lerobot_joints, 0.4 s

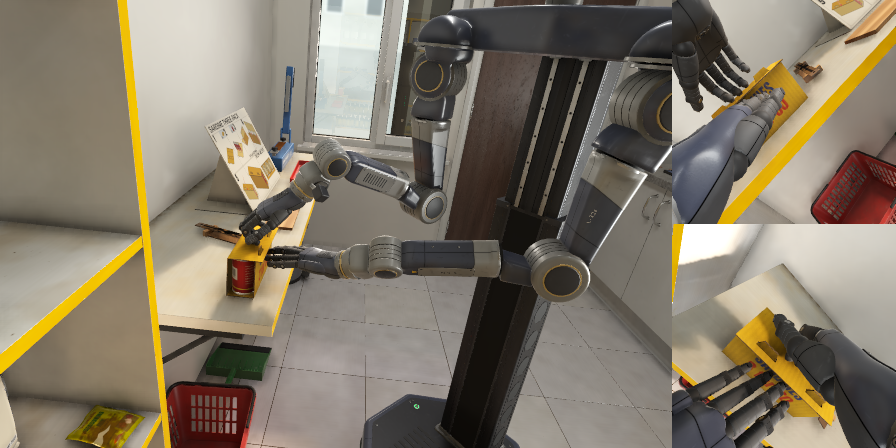R joints 74 0 -64 111 -17 -75 20, 433 -311 927, -1 -6 -100, 85 -52 2, 0, tips 64 96 79, 23 80 105, 5 84 109, -13 79 106, -32 69 91. L joints -44 18 -6 63 42 -25 -47, 389 -246 847, 17 -39 -90, -35 83 -43, 29, tips 55 -104 74, 27 -144 97, 4 -153 102, -17 -142 101, -39 -121 88. Torso joints 688. Camera 870 406 1348, -60 -70 -39, -78 62 9
{"right_j1.pos": 73.8, "right_j2.pos": -0.3, "right_j3.pos": -64.2, "right_j4.pos": 110.5, "right_j5.pos": -16.5, "right_j6.pos": -75.4, "right_j7.pos": 20.0, "right_grip.pos": 0, "right_thumb_x.pos": 64.1, "right_thumb_y.pos": 96.0, "right_thumb_z.pos": 79.4, "right_index_x.pos": 23.1, "right_index_y.pos": 80.4, "right_index_z.pos": 105.2, "right_middle_x.pos": 4.7, "right_middle_y.pos": 84.0, "right_middle_z.pos": 108.5, "right_ring_x.pos": -12.9, "right_ring_y.pos": 78.8, "right_ring_z.pos": 106.2, "right_little_x.pos": -31.9, "right_little_y.pos": 69.0, "right_little_z.pos": 91.2, "left_j1.pos": -43.7, "left_j2.pos": 17.6, "left_j3.pos": -6.0, "left_j4.pos": 62.9, "left_j5.pos": 42.5, "left_j6.pos": -24.8, "left_j7.pos": -46.6, "left_grip.pos": 30, "left_thumb_x.pos": 55.2, "left_thumb_y.pos": -104.3, "left_thumb_z.pos": 74.1, "left_index_x.pos": 26.7, "left_index_y.pos": -143.7, "left_index_z.pos": 96.9, "left_middle_x.pos": 4.4, "left_middle_y.pos": -153.0, "left_middle_z.pos": 101.8, "left_ring_x.pos": -17.3, "left_ring_y.pos": -142.1, "left_ring_z.pos": 101.2, "left_little_x.pos": -39.4, "left_little_y.pos": -120.5, "left_little_z.pos": 88.3, "t1.pos": 688.2}

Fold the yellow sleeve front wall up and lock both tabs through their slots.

{"right_j1.pos": 72.4, "right_j2.pos": 3.1, "right_j3.pos": -64.6, "right_j4.pos": 112.0, "right_j5.pos": -14.1, "right_j6.pos": -80.2, "right_j7.pos": 21.9, "right_grip.pos": 0, "right_thumb_x.pos": 64.1, "right_thumb_y.pos": 95.9, "right_thumb_z.pos": 79.4, "right_index_x.pos": 23.1, "right_index_y.pos": 79.6, "right_index_z.pos": 105.1, "right_middle_x.pos": 4.7, "right_middle_y.pos": 83.5, "right_middle_z.pos": 113.1, "right_ring_x.pos": -12.9, "right_ring_y.pos": 78.7, "right_ring_z.pos": 106.1, "right_little_x.pos": -31.9, "right_little_y.pos": 68.9, "right_little_z.pos": 91.1, "left_j1.pos": -43.9, "left_j2.pos": 13.9, "left_j3.pos": -5.8, "left_j4.pos": 67.5, "left_j5.pos": 40.4, "left_j6.pos": -25.6, "left_j7.pos": -44.7, "left_grip.pos": 31, "left_thumb_x.pos": 55.2, "left_thumb_y.pos": -104.7, "left_thumb_z.pos": 74.3, "left_index_x.pos": 26.9, "left_index_y.pos": -143.5, "left_index_z.pos": 96.8, "left_middle_x.pos": 3.6, "left_middle_y.pos": -153.8, "left_middle_z.pos": 100.8, "left_ring_x.pos": -18.0, "left_ring_y.pos": -145.2, "left_ring_z.pos": 97.0, "left_little_x.pos": -40.2, "left_little_y.pos": -122.4, "left_little_z.pos": 85.5, "t1.pos": 687.8}
